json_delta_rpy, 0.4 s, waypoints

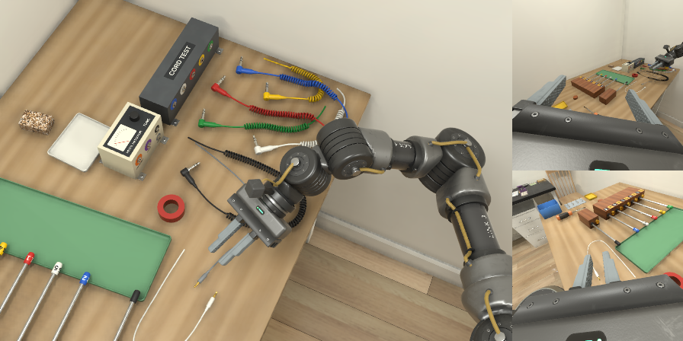R 553 -301 935, 47 76 -45, 86 -50 6, 20. L 504 321 1104, 69 -72 -7, -70 -64 -30, 110. Base. Camera 386 97 2025, 13 -46 -88, -94 -33 3

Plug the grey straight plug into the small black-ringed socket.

{"right": {"position": {"x": 35.2, "y": -6.2, "z": -117.4}, "rotation": {"roll": -11.2, "pitch": 7.1, "yaw": 9.3}}, "left": {"position": {"x": 0.2, "y": 0.1, "z": -0.1}}, "base": {"forward": 0.1, "left": 0.0, "turn_left": 0.0}}
